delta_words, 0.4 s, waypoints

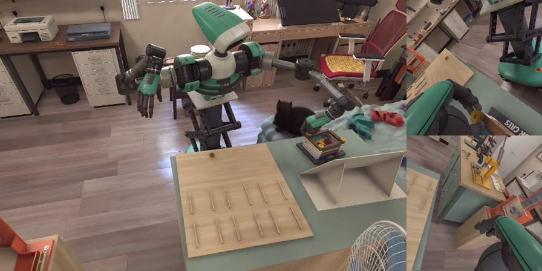R -204 616 883, 0 100 0, -27 0 -96, 96, tips 15 -12 123, 21 106 124, 4 106 125, -13 107 122, -28 104 102. L 528 825 953, 0 100 -1, 99 -1 -10, 16, tips 16 -32 124, 24 -62 125, 6 -63 126, -11 -43 56, -22 -42 51. Base. Camera 925, 0 66 75, 100 0 0

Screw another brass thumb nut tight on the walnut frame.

R near 1 tipaway 0t500500500m500500500 L left 1 near 2 tipaway 1 cw 35 close 15t497489497i499507498m500507497r500500500l501501500 B500500500
